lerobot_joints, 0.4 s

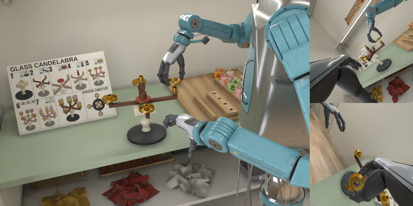R joints 17 49 -16 126 61 -76 -6, 393 -227 224, 0 -1 -100, 69 73 0, 53, tips 16 11 125, 24 80 125, 6 79 125. L joints -24 29 -13 133 45 -32 -27, 325 114 173, 39 -37 -84, -62 57 -54, 96, tips 15 12 123, 21 -106 124, 4 -106 125. Torso joints 418. Base. Camera 171 1050 763, 21 -87 -44, -98 -19 -8
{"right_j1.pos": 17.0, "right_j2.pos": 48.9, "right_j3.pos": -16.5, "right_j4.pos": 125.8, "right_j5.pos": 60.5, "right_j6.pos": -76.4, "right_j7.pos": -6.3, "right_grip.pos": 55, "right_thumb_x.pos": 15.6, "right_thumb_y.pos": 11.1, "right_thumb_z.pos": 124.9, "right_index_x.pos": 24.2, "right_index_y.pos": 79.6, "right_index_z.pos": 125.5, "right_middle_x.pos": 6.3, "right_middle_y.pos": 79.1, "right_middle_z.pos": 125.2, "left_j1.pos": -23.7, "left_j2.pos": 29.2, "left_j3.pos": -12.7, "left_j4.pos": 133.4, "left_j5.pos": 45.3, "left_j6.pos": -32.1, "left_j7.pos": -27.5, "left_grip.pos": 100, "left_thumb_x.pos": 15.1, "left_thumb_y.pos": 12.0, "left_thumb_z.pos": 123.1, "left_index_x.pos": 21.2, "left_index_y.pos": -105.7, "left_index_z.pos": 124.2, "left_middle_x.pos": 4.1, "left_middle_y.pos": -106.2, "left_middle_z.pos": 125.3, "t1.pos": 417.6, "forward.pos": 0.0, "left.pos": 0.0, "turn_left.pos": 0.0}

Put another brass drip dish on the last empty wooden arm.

{"right_j1.pos": 16.8, "right_j2.pos": 48.4, "right_j3.pos": -16.8, "right_j4.pos": 125.8, "right_j5.pos": 60.0, "right_j6.pos": -76.1, "right_j7.pos": -6.3, "right_grip.pos": 40, "right_thumb_x.pos": 15.2, "right_thumb_y.pos": 17.8, "right_thumb_z.pos": 124.5, "right_index_x.pos": 23.9, "right_index_y.pos": 76.1, "right_index_z.pos": 125.3, "right_middle_x.pos": 6.2, "right_middle_y.pos": 75.6, "right_middle_z.pos": 124.5, "left_j1.pos": -23.7, "left_j2.pos": 29.3, "left_j3.pos": -12.7, "left_j4.pos": 133.4, "left_j5.pos": 45.3, "left_j6.pos": -32.0, "left_j7.pos": -27.5, "left_grip.pos": 100, "left_thumb_x.pos": 15.1, "left_thumb_y.pos": 12.0, "left_thumb_z.pos": 123.1, "left_index_x.pos": 21.2, "left_index_y.pos": -105.7, "left_index_z.pos": 124.2, "left_middle_x.pos": 4.1, "left_middle_y.pos": -106.2, "left_middle_z.pos": 125.3, "t1.pos": 417.5, "forward.pos": -0.1, "left.pos": 0.0, "turn_left.pos": 0.0}
